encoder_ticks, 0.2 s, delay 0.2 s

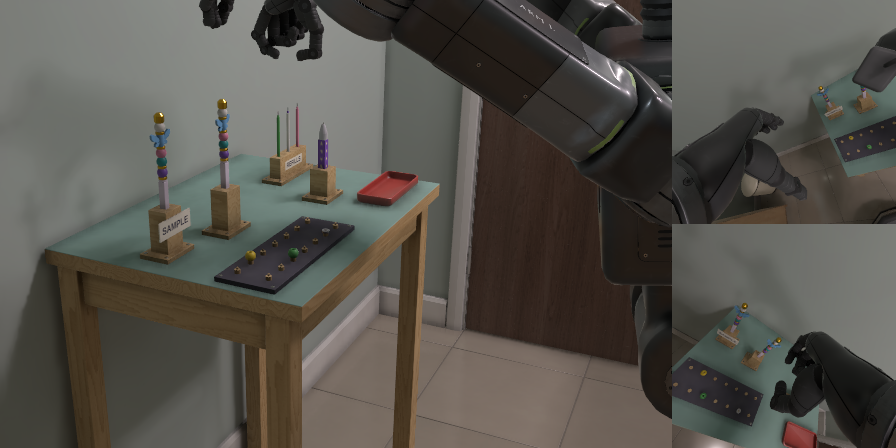R joints 136 39 -108 99 -95 79 -110, 549 -178 283, 0 0 -100, 98 -19 1, 17, tips 17 24 106, 17 69 108, 7 43 74, -10 40 66, -21 39 59. L joints 131 24 -82 90 87 -96 66, 501 53 377, 0 0 -100, -100 0 0, 96, tips 15 12 123, 21 -106 124, 4 -106 125, -13 -107 122, -28 -104 102. Torso joints 205. Camera 155 1012 507, 24 -90 -36, -96 -26 1
3598,2488,819,3180,970,2949,801,17,17,24,106,17,69,108,7,43,74,-10,40,66,-21,39,59,3540,2317,1110,3075,3038,953,2802,96,15,12,123,21,-106,124,4,-106,125,-13,-107,122,-28,-104,102,205

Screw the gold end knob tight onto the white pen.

3599,2497,823,3190,972,2945,791,17,17,24,106,17,69,108,7,44,74,-10,40,65,-21,39,59,3540,2317,1110,3075,3037,953,2802,96,15,12,123,21,-106,124,4,-106,125,-13,-107,122,-28,-104,102,205
